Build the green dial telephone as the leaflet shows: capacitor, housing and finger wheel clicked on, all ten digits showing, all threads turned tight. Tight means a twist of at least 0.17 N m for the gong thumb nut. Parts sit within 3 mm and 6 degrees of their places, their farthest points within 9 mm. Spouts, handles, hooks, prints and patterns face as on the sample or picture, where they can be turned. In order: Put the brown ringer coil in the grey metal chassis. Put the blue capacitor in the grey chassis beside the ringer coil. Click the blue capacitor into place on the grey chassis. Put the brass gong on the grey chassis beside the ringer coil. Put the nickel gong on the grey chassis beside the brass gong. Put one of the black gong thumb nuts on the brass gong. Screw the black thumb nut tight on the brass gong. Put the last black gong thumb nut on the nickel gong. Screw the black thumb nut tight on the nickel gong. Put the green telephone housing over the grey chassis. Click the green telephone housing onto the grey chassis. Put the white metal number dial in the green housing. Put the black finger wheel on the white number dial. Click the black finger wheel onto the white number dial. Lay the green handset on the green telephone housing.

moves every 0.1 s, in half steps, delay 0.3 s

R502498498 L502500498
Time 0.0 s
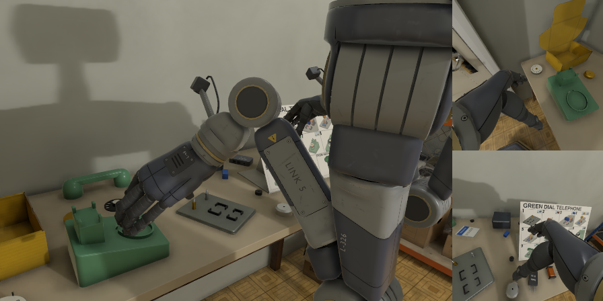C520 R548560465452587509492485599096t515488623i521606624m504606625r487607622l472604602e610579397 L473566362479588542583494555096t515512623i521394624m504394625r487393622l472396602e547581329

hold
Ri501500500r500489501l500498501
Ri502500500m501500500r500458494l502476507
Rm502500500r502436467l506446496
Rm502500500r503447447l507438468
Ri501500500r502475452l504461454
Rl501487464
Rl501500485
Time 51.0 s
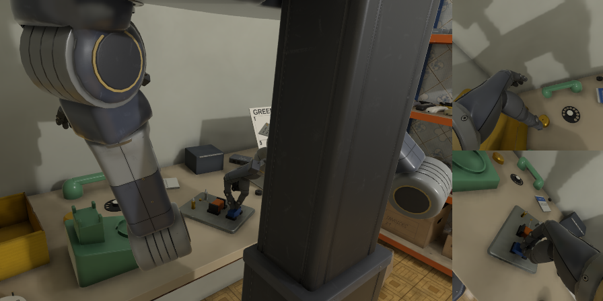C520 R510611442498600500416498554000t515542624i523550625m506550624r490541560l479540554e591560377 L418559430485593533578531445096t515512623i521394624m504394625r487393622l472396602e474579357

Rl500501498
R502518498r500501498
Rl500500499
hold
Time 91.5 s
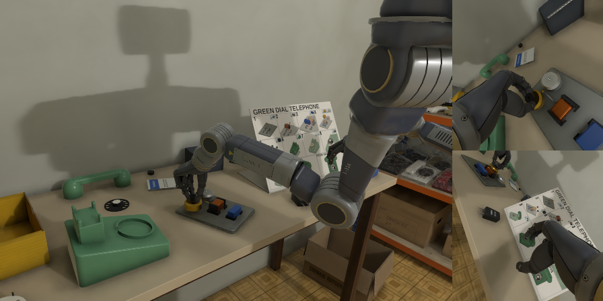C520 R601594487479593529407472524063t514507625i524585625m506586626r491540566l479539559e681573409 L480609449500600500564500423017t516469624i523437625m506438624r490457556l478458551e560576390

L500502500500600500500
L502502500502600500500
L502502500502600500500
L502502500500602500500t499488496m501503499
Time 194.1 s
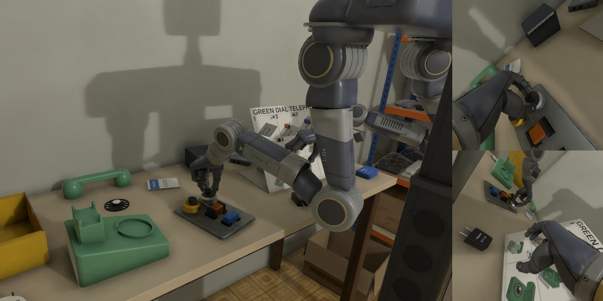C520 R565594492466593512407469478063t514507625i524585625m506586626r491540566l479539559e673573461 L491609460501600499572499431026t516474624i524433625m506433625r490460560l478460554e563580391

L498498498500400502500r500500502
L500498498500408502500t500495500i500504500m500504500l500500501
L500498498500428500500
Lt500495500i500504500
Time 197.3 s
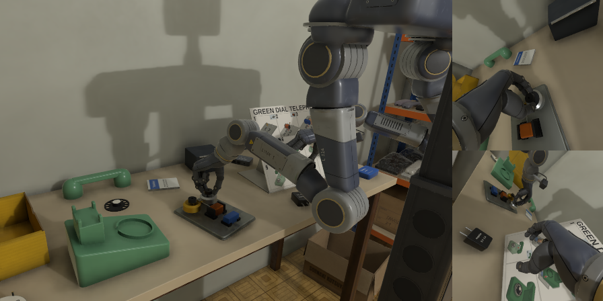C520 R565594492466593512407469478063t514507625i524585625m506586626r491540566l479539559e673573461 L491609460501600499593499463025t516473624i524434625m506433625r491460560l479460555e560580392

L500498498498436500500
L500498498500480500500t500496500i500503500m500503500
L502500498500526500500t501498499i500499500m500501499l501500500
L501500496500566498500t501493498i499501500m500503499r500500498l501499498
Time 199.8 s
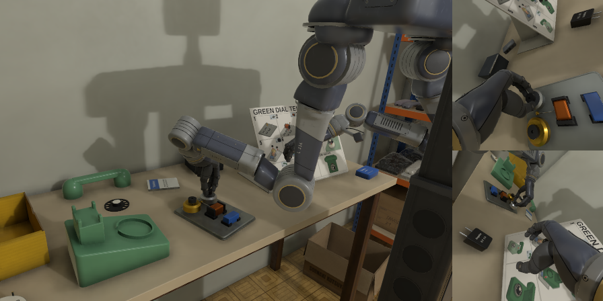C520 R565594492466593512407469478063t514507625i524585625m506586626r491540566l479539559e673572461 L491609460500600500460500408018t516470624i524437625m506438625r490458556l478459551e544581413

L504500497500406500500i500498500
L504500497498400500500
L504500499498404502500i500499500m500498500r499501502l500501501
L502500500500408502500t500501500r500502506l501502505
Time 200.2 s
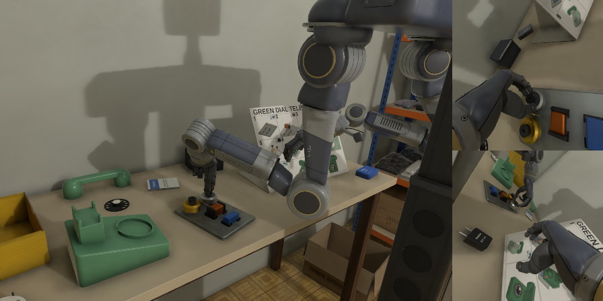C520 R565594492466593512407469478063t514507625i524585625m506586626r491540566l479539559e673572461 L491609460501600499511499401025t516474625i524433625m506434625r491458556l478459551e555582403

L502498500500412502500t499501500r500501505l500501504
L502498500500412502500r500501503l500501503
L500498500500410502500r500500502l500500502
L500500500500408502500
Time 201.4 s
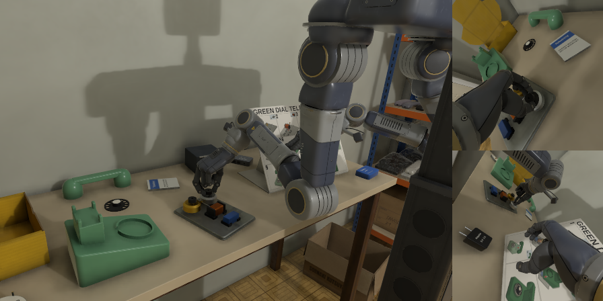C520 R565594492466593512407469478063t514507625i524585625m506586626r491540566l479539559e673572461 L491609460500600499594501535020t515470625i524436625m507435626r490460566l479461559e551582403

L502498498500596500500t499496499i500501500r500500497l501500497
L500498498500592502500t498495499i500503500m500504499r500500497l501499498
L500498498502590500500t498494498l501499498
L500498498502588500500t498492498i500503500m500505499r500500497l500499498
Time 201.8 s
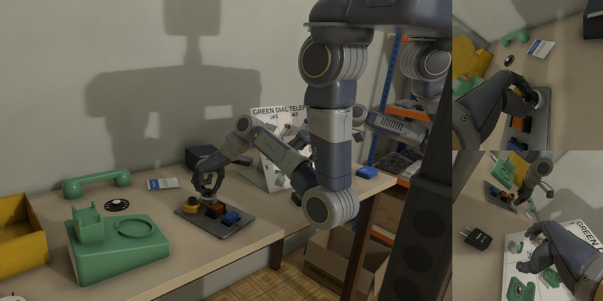C520 R565594492466593512407469478063t514507625i524585625m506586626r491540566l479539559e673572461 L491609460501600499595498468018t517468624i523435625m507435625r491460563l479461556e561580392

L500498498502588502500t498491497l500500498
L500498500500592500500t498490497i500503499r499500497l500500498
L498500500500596500500t498489497i499503499m499506498l500499498
L498500500502600498500r500499498
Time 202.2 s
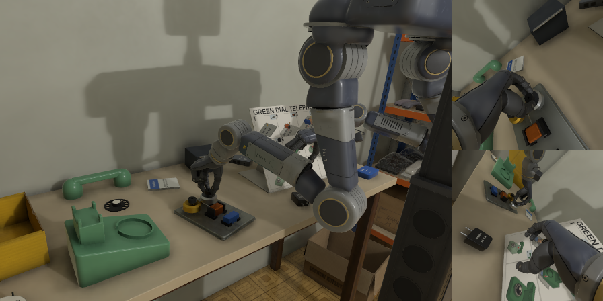C520 R565594492466593512407469478063t514507625i524585625m506586626r491540566l479539559e673573461 L491609460500600499554499416017t516468624i524437625m507436625r491460559l479460554e562581393

L500498502502598498500t499493498i500502500m500503499
L500498502500580500500t500498499i501500500m501500500r500500501l500501501
L500498502500548500500t500501500i501499500m501498500l500501501
L500498502500502498500t499502500i500497500m500496500
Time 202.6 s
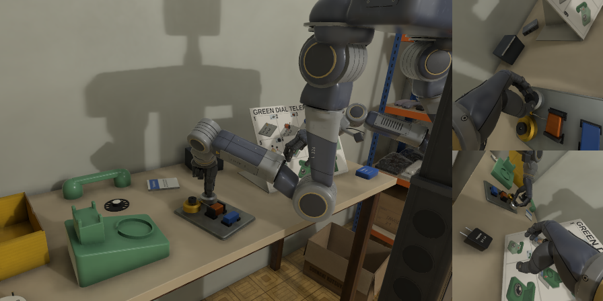C520 R565594492466593512407469478063t514507625i524585625m506586626r491540566l479539559e673572461 L491609460500600500483500401017t517469624i523438625m506437625r490459557l479459552e549582408

L502498500498458498500i500497500
L504500499498422500500
L504500497498404500500
L504498497500402500500
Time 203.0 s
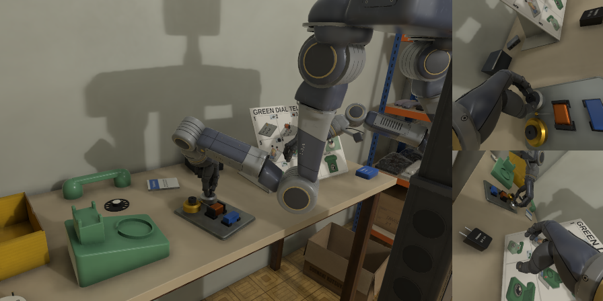C520 R565594492466593512407469478063t514507625i524585625m506586626r491540566l479539559e673572461 L491609460500600500473500404022t518472624i524436625m507434625r490459558l478460553e546582412

L502498500500406502500
L502500502500410502500i500499500r500500502l501500501
L502500500500412502500t499501500l500500503
L502500500500412502500t499502500i500498500m500499500l500501503
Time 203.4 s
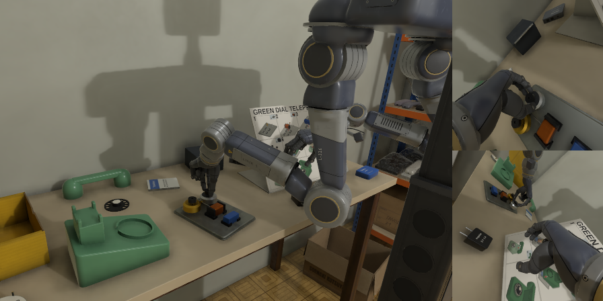C520 R565594492466593512407469478063t514507625i524585625m506586626r491540566l479539559e673572461 L491609460501600499541499409024t516472624i524435625m506433625r490459558l478460553e559582398

L502500500500410500500r500500502
L500500498500406500500i500499501r500500502l500500502
L498498498500402502500l501500502
L500498498498406502500t500496500i500504500m500504500r500500505l501500504
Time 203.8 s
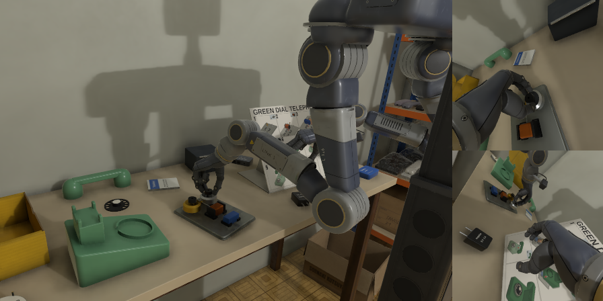C520 R565594492466593512407469478063t514507625i524585625m506586626r491540566l479539559e673573461 L491609460501600499589499455025t516473624i524433625m506432625r490460560l478461555e562580390

L500498498498424500500i500506500r500500504l501500503
L500498498500456500500i500505500
L502500498500504498500t499500500i499500500m500499500
L502500498500546498500t500495499i499501499m500501499r500500499l500500499
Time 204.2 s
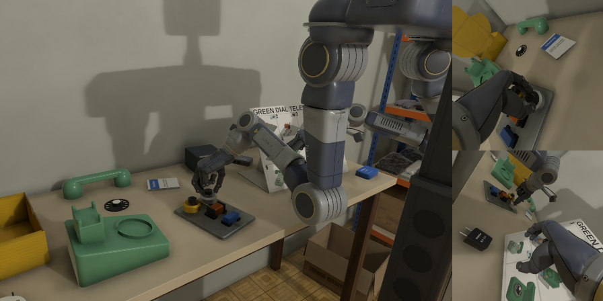C520 R565594492466593512407469478063t514507625i524585625m506586626r491540566l479539559e673573461 L491609460500600499597501523023t515472624i524434625m506434625r490460564l479461559e554582399

L502500498500580498500t500492498i499503499m500503499r500500497l500500497
L502500498500596498500t501491498i500505499m500504499l501500497
L502500498502596500500t500492498m500504499r500500497
L500500498502592500500t500491497i499506498m500505498r500500497l501499497
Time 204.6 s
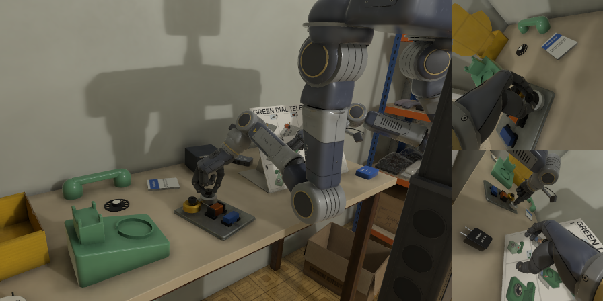C520 R565594492466593512407469478063t514507625i524585625m506586626r491540566l479539559e673572461 L491609460501600499600499501019t516469624i523436625m506435624r490460565l479461559e556582396

L500498500502590500500e512496490
L500498500502588502500t500490497i499507498m500506499r500500497
L500498500502588502500m500505499r500500497l500500498
L500498500500592500500t500489497i499505499l500500498
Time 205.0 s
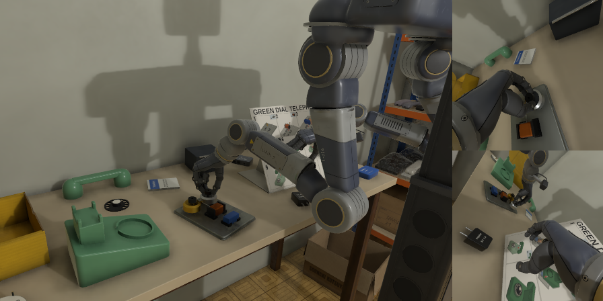C520 R565594492466593512407469478063t514507625i524585625m506586626r491540566l479539559e673572461 L491609460501600499581498442017t516469624i524437625m506436624r490460562l479460556e562580391

L502498500500596500500r500499497l500500498
L502498500500602498500
L502498502500596498500
L502498502502574498500t499488497r499499499l500499499
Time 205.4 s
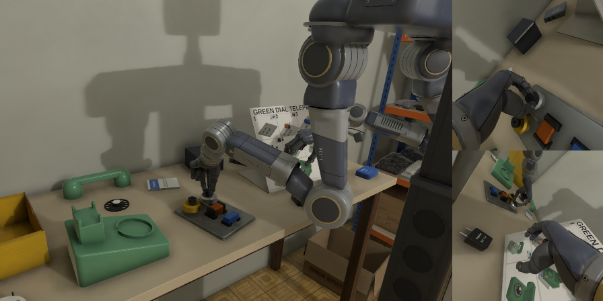C520 R565594492466593512407469478063t514507625i524585625m506586626r491540566l479539559e673572461 L491609460500600499517499401017t516469624i524438625m506437625r490460558l479460553e556582401

L502498500502548500500
L502498500500522500500
L502498502498506500500t498488497m500503499r500498499l500499499
hold
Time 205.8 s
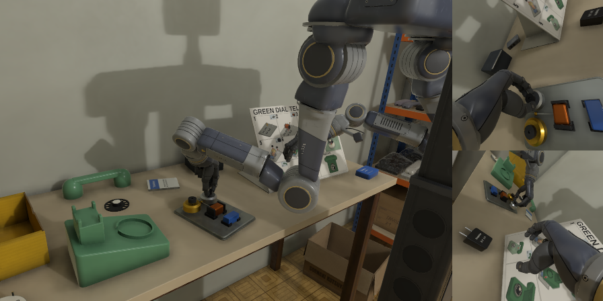C520 R565594492466593512407469478063t514507625i524585625m506586626r491540566l479539559e673572461 L491609460500600500462500408017t517470624i523438625m506438624r490458557l478459552e545581414

hold
Lt499493498i500503499m500502499r500501500
L502500502500498500500t500499500i500501500m500501500l500500501
L502500502500478500500t500501500i500499500m500499500
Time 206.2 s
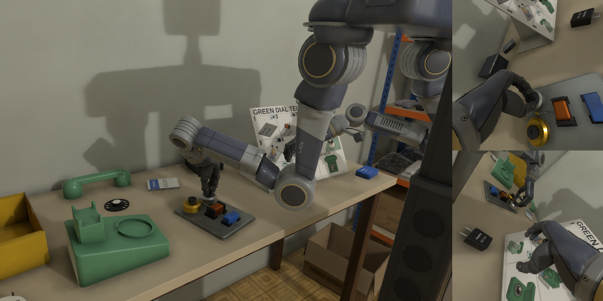C520 R565594492466593512407469478063t514507625i524585625m506586626r491540566l479539559e673572461 L491609460500600500459500409017t517470624i523438625m506438625r490457556l478458551e544581414

L502500500498454500500t500502500i500497500m500497500
L502502500498426500500t500502500i500496500m500496500
L502502498498406500500
L504500497500402500500
L504498497500404502500i500498500m500499500r500501502l500500501
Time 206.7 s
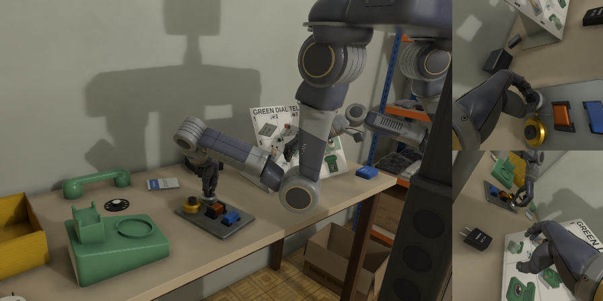C520 R565594492466593512407469478063t514507625i524585625m506586626r491540566l479539559e673572461 L491609460500600500476500403021t516473625i524437625m506437625r490458556l478458551e548582411

L502498500500408502500t499500500r500501503l501502504
L502498502500412502500m500499501r500501507
L502500500500412502500r500501506l501503504
L500500500500410502500t499500500l501501503
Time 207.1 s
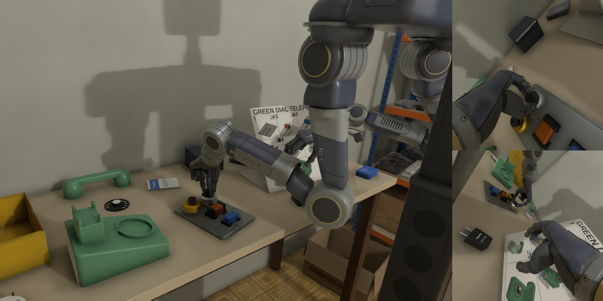C520 R565594492466593512407469478063t514507625i524585625m506586626r491540566l479539559e673572461 L491609460501600499554498416026t517474625i524433625m506433625r490458557l478458552e561580392

L500500500500408500500m500499500r500501503l501501503
L500498500500402500500r500500502
L500498498500402502500t500495500i500505500m500505500r500500502l500500502
L500498498500420502500
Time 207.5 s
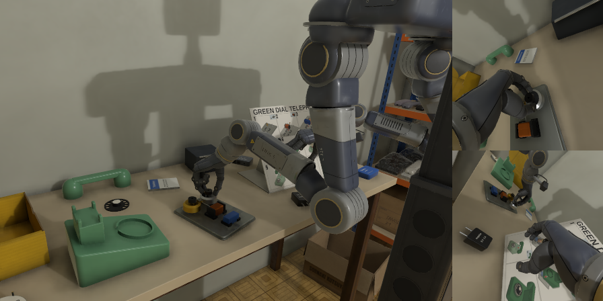C520 R565594492466593512407469478063t514507625i524585625m506586626r491540566l479539559e673572461 L491609460501600499595499468027t516474625i524432625m506432626r490460563l479461557e559581392

L500498498500448500500t500498500i500503500m500502500
L502500498498494498500t500496499m500501499
L502500498498540498500t501492498i499502499m500503498r500500497l501499498
L501500496500576498500t500495498i499501499m500502498
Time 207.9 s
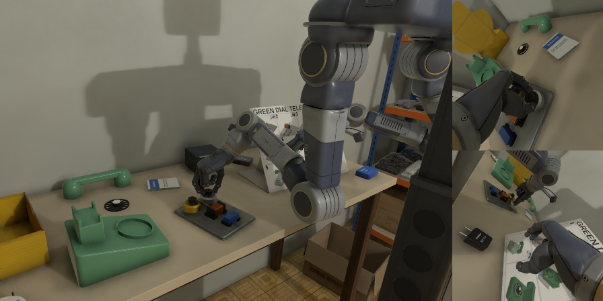C520 R565594492466593512407469478063t514507625i524585625m506586626r491540566l479539559e673572461 L491609460500600500595500532020t515470625i524436625m506435626r490460566l479461559e551582403

L502500498502594500500t499495499i500502500m500504499r500500497l501500497
L500498498502596500500t498494498i500502499m500504499r500500497l500500498
L500498498502592500500t498493498i500504499m500505499r500500497l500500498
L500498498502590500500t498491498r500500497l500500498
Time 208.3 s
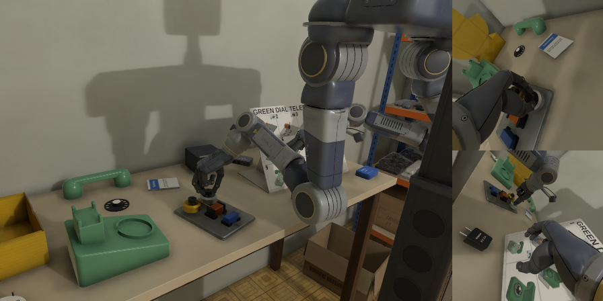C520 R565594492466593512407469478063t514507625i524585625m506586626r491540566l479539559e673572461 L491609460501600499600499495018t517468624i523436625m506435625r490460563l479460557e558581393

L500498498502588500500t498490497i499504499m500506498r500500497l501499498
L500498498502588502500t499488497l500499498
L498498498500592502500r500499498l500499498
L498498500500596500500r500499498l500500498
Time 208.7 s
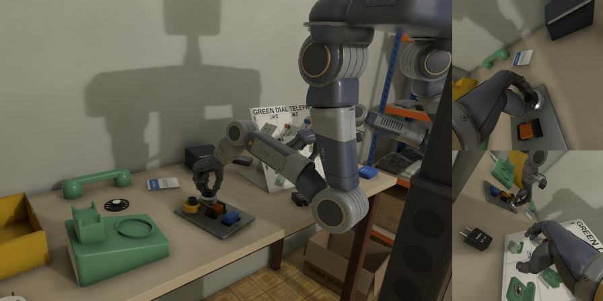C520 R565594492466593512407469478063t514507625i524585625m506586626r491540566l479539559e673572461 L491609460501600499573498432017t516468624i524438625m506436625r490460560l479460555e562580391

L498498500502600498500t498488496l500499498
L498498500502596498500t498492498i500502500m500503499
L498498502500578500500t500498500i500501500m500501500r500500501l500500501
L500498502500548500500t500501500i500499500m500499500
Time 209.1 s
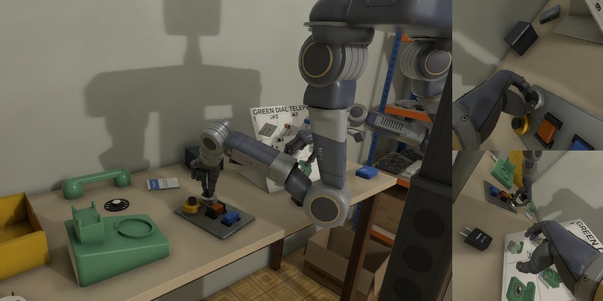C520 R565594492466593512407469478063t514507625i524585625m506586626r491540566l479539559e673572461 L491609460500600499520499402016t517468624i523438625m506436625r490459558l479459553e557582400

L500498502500502500500t499502500i500497500m500497500
L500498500500458498500t498502499i500496500m500495500
L502500498498422500500m500497500
L504500497498404500500i500499500
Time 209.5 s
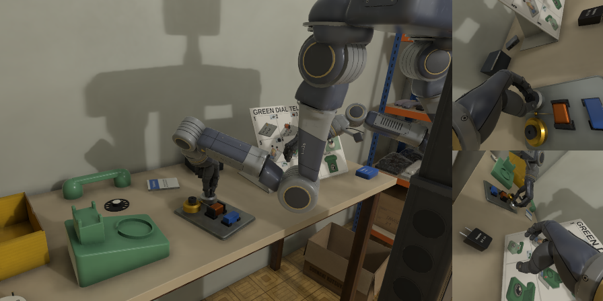C520 R565594492466593512407469478063t514507625i524585625m506586626r491540566l479539559e673572461 L491609460500600500464500407018t519470625i523438625m506437625r491459558l478459552e546581413

L504498499500402500500
L502498500500404502500
L502500500500408502500t500501500r500501501l500500501
L502500500500412502500t499502500i500499500r500500502l500501503
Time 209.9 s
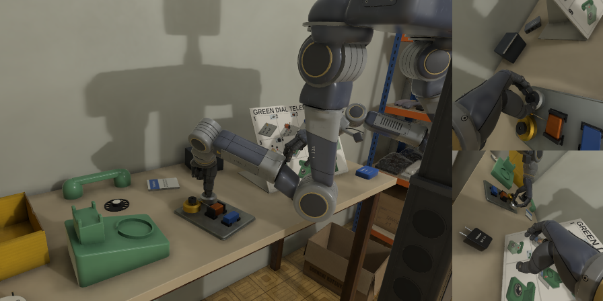C520 R565594492466593512407469478063t514507625i524585625m506586626r491540566l479539559e673572461 L491609460500600499515499401024t517473624i523434625m506432625r491459558l478459553e556582402

L500500500500412502500i500498500r500500502l500501504
L500498500500412502500r499499504l501501504
L500498500500408500500m500499500r499500504l501501504
L500500498500400500500
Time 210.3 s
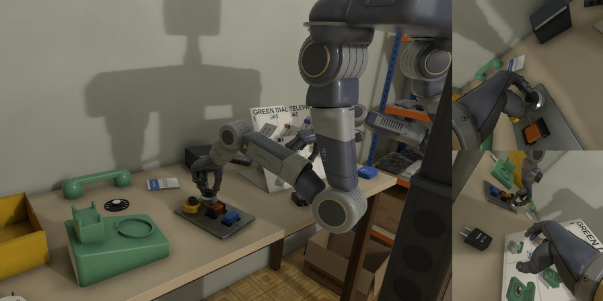C520 R565594492466593512407469478063t514507625i524585625m506586626r491540566l479539559e673572461 L491609460501600499576499435025t516473624i523434625m506432625r491460559l478460554e562580390

L500500498500404502500t499496500i500503500m500504500r500501503
L500498498500424502500
L500498498498458500500i500503500r500500502
L502498498498504498500t500501500i500499500m499500500
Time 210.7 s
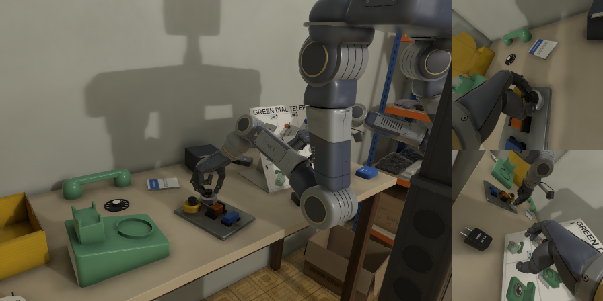C520 R565594492466593512407469478063t514507625i524585625m506586626r491540566l479539559e673572461 L491609460500600500600500509027t516474624i523432625m506432625r490460564l479461559e554582399

L502500498500546498500t501497499i500501500m500501499r500499500
L501500496502580498500t501495499m500503499r500500497l500500498
L502500498502596498500t501493499i500503500m500504499l501500497
L502498500502596500500t500493499i500503499m500504499r500500497
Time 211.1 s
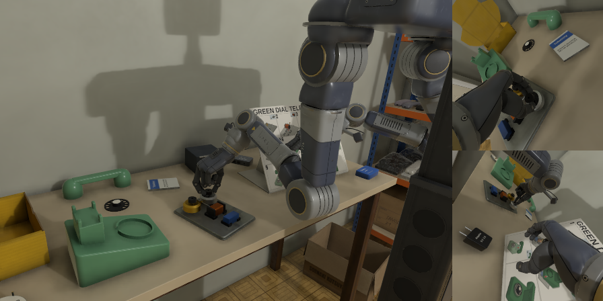C520 R565594492466593512407469478063t514507625i524585625m506586626r491540566l479539559e673572461 L491609460500600499597500525022t515472624i523435625m506435625r490460566l479461559e553582399

L500498500500592502500t500493498i499504498r500500497l501499497
L500500500500590502500t500492497i499505498m500505498r500500497
L500498500502588500500t500491497i499504499l500500498
L502498500502588500500t500490497i500504499m500505498r500499497l500500498
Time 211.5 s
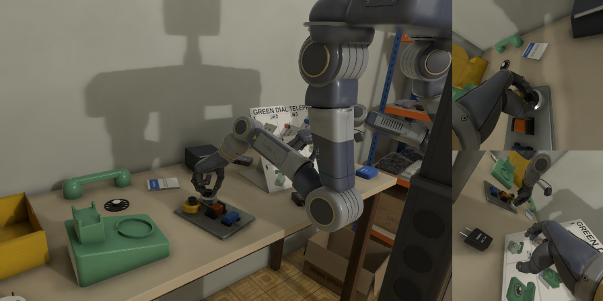C520 R565594492466593512407469478063t514507625i524585625m506586626r491540566l479539559e673572461 L491609460501600499590498457018t516469624i524436625m506436625r490460563l479461557e562580390

L502498502500592500500l500500498
L502498502500598500500r500499497l500499498
L502498502502602500500t499491498m500504499l500499498
L502498502502594498500t499490498r500499498
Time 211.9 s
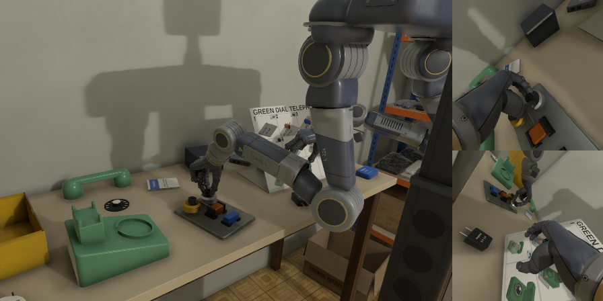C520 R565594492466593512407469478063t514507625i524585625m506586626r491540566l479539559e673572461 L491609459500600499543499410017t516469623i524436624m506437624r490460559l479460554e559581397

L502498502500574498500t499489497l500499499
L502498502500550500500r500499499l500499499
L504498501500524500500r499499499
hold
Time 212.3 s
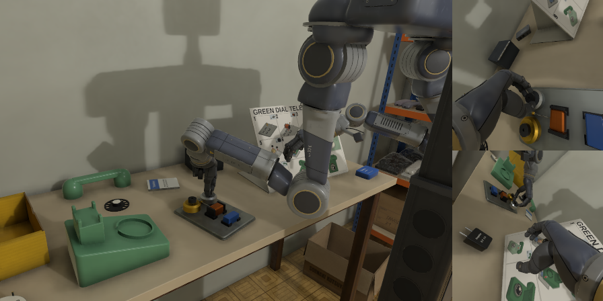C520 R565594492466593512407469478063t514507625i524585625m506586626r491540566l479539559e673572461 L491609460500600500481500402017t516470624i524437624m506438625r490459557l478459552e549582410

hold
Lt499494498i499502500m500502499
L504498501498496500500t500499500i500501500m500501500r501500500
L504498501498478500500t500501500i500499500m500499500
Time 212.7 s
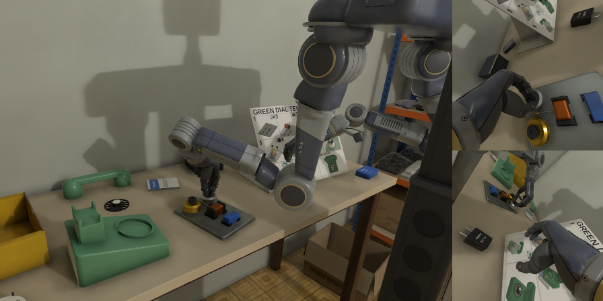C520 R565594492466593512407469478063t514507625i524585625m506586626r491540566l479539559e673572461 L491609460500600500459500409017t516469624i524437624m506438625r490458556l478458551e544581414

L504500501498454500500t500502500i500497500m500497500
L504500499500428500500t500501500
L504500497500406500500i500498500
L504500497498398502500i500501500m500499500
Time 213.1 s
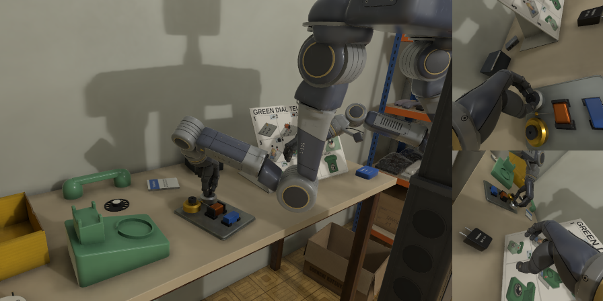C520 R565594492466593512407469478063t514507625i524585625m506586626r491540566l479539559e673572461 L491609460500600499476499403021t515473624i524436624m506437625r491458556l478458551e548582411

L502500498498400502500
L502500500500406502500t500501500i500499500m500498500r499500503l500501504e537490448
L502498500502412502500
L502498500500412502500r499500503
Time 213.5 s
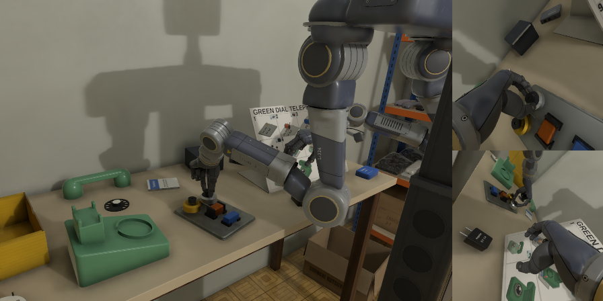C520 R565594492466593512407469478063t514507625i524585625m506586626r491540566l479539559e673572461 L491609460501600498548498412023t516473624i524435625m506435625r491458556l478458551e560581394

L502500502500410502500m500499500r500500503l501501504
L500500500500408502500i500499501r500500503l501502503
L500498498500402500500r501503504l501501503
L500498498500404500500t499495500i500503500m501504500r500502505l500501503
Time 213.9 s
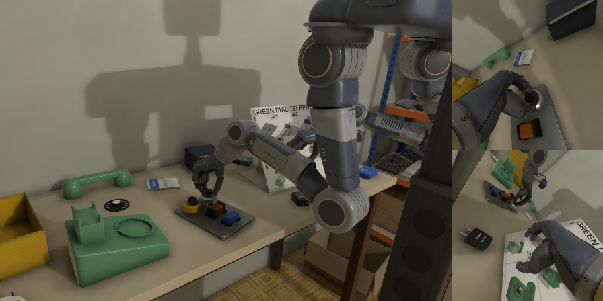C520 R565594492466593512407469478063t514507625i524585625m506586626r491540566l479539559e673572461 L491609460501600499592499462026t516474624i524433625m506433625r490458560l478460555e562580391

L500498498500422502500i500505500
L500498498498452500500m500504500
L502500498498500498500t500499500i499500500m500500499
L502500498500544498500t501494498i499501499m499502499r500499498l501499498
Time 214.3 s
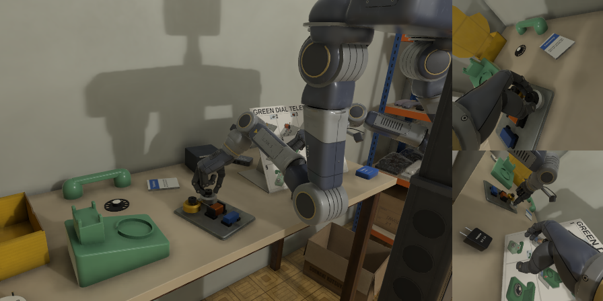C520 R565594492466593512407469478063t514507625i524585625m506586626r491540566l479539559e673572461 L491609460500600500597500522023t515472624i524434625m506434625r490460565l478461559e554582398

L502500498502576498500t502489497i499503499m500505498r500500497
L502500498502594500500i500504499l501499497
L502498498500596500500t500490497i500506498m500506498r500500497l501500497
L500498498500592500500t499490497r500500497
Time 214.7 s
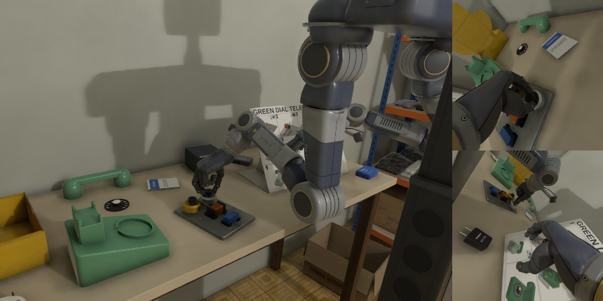C520 R565594492466593512407469478063t514507625i524585625m506586626r491540566l479539559e673572461 L491609460501600499600499503018t516468624i523436625m506435625r490460564l479461558e556582396

L500500498502590500500l500500498
L500498500502588502500t498490497i499505499r500500497l500500498
L500498500502588502500l500500498
L500498500502592500500
